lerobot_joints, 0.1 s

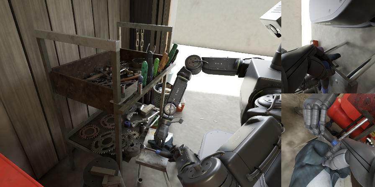R joints 90 1 -139 85 -21 7 113, 415 98 253, -5 3 -100, 3 100 3, 0, tips 13 33 105, 18 44 106, 5 42 105, -11 38 102, -24 40 92. L joints 71 67 -125 126 14 -15 -15, 342 165 259, 57 -6 -82, 27 96 12, 12, tips 14 -27 105, 17 -52 105, 3 -52 106, -10 -53 103, -24 -54 92. Torso joints 206. Camera 256 725 921, 39 -79 -48, -89 -46 4
{"right_j1.pos": 89.6, "right_j2.pos": 0.7, "right_j3.pos": -138.5, "right_j4.pos": 84.8, "right_j5.pos": -20.8, "right_j6.pos": 7.2, "right_j7.pos": 112.9, "right_grip.pos": 0, "right_thumb_x.pos": 13.0, "right_thumb_y.pos": 33.4, "right_thumb_z.pos": 104.8, "right_index_x.pos": 18.3, "right_index_y.pos": 43.6, "right_index_z.pos": 106.0, "right_middle_x.pos": 4.6, "right_middle_y.pos": 41.7, "right_middle_z.pos": 104.7, "right_ring_x.pos": -10.5, "right_ring_y.pos": 37.9, "right_ring_z.pos": 101.9, "right_little_x.pos": -23.6, "right_little_y.pos": 39.9, "right_little_z.pos": 91.9, "left_j1.pos": 70.6, "left_j2.pos": 66.6, "left_j3.pos": -124.8, "left_j4.pos": 126.1, "left_j5.pos": 14.4, "left_j6.pos": -15.1, "left_j7.pos": -15.3, "left_grip.pos": 15, "left_thumb_x.pos": 13.5, "left_thumb_y.pos": -27.2, "left_thumb_z.pos": 104.6, "left_index_x.pos": 17.3, "left_index_y.pos": -52.0, "left_index_z.pos": 105.1, "left_middle_x.pos": 3.2, "left_middle_y.pos": -52.5, "left_middle_z.pos": 105.6, "left_ring_x.pos": -10.5, "left_ring_y.pos": -52.9, "left_ring_z.pos": 102.6, "left_little_x.pos": -23.5, "left_little_y.pos": -53.8, "left_little_z.pos": 91.9, "t1.pos": 205.7}

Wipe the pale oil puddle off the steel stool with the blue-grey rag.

{"right_j1.pos": 88.5, "right_j2.pos": -1.8, "right_j3.pos": -138.3, "right_j4.pos": 82.2, "right_j5.pos": -20.2, "right_j6.pos": 7.5, "right_j7.pos": 113.5, "right_grip.pos": 0, "right_thumb_x.pos": 17.7, "right_thumb_y.pos": 68.3, "right_thumb_z.pos": 84.4, "right_index_x.pos": 16.0, "right_index_y.pos": 23.3, "right_index_z.pos": 95.5, "right_middle_x.pos": 4.3, "right_middle_y.pos": 33.4, "right_middle_z.pos": 100.4, "right_ring_x.pos": -10.5, "right_ring_y.pos": 38.1, "right_ring_z.pos": 102.0, "right_little_x.pos": -23.5, "right_little_y.pos": 40.2, "right_little_z.pos": 91.9, "left_j1.pos": 70.7, "left_j2.pos": 66.6, "left_j3.pos": -124.9, "left_j4.pos": 126.2, "left_j5.pos": 14.5, "left_j6.pos": -15.1, "left_j7.pos": -15.3, "left_grip.pos": 15, "left_thumb_x.pos": 12.9, "left_thumb_y.pos": -27.4, "left_thumb_z.pos": 104.5, "left_index_x.pos": 17.3, "left_index_y.pos": -52.0, "left_index_z.pos": 105.1, "left_middle_x.pos": 3.3, "left_middle_y.pos": -52.5, "left_middle_z.pos": 105.6, "left_ring_x.pos": -10.4, "left_ring_y.pos": -52.3, "left_ring_z.pos": 102.3, "left_little_x.pos": -23.4, "left_little_y.pos": -53.9, "left_little_z.pos": 91.8, "t1.pos": 205.4}
